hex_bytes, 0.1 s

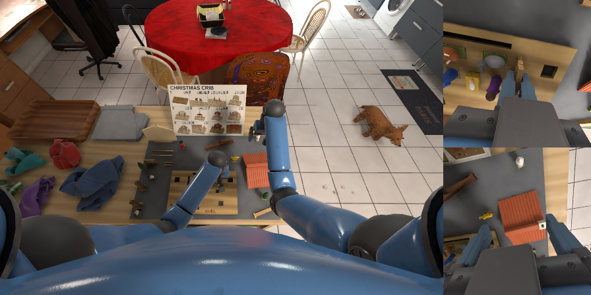R 186 700 456, 0 99 10, 100 0 0, 94. L -15 846 305, 0 100 0, 100 0 0, 12. Base. Head 0 60. Camera 910, 0 87 50, 100 0 0

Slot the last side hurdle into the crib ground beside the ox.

8008008008008008000008017F97828017FF7F2DED800800800800800
